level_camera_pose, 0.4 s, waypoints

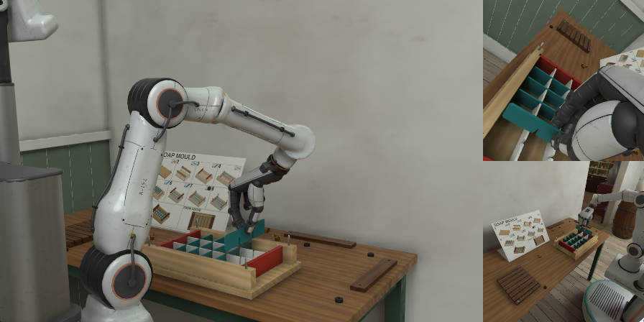R 5 417 1411, -6 100 4, -78 -7 62, 0, tips 21 58 176, 34 76 178, 8 78 177, -14 61 80, -31 59 72. Base. Camera 558, 0 16 99, 100 2 0
R501604603494600504422493562000t500500500i500500500m500500500r500500500l500500500 B500500500

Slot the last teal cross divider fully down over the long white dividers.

R503608602494600502420495559000t504531486i496483493m500485493l501500501
